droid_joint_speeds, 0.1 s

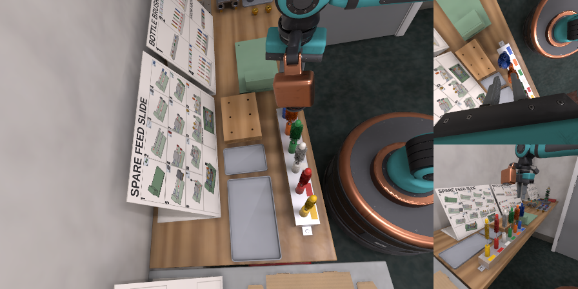R joints 26 -10 101 0 89 -86, 507 -215 246, 0 -1 -100, -87 50 -1, 23. Camera 710 144 731, 3 -46 -89, -94 29 -18

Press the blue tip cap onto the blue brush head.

[0.08, 0.00, 0.04, 0.02, -0.01, -0.08, 0.79]
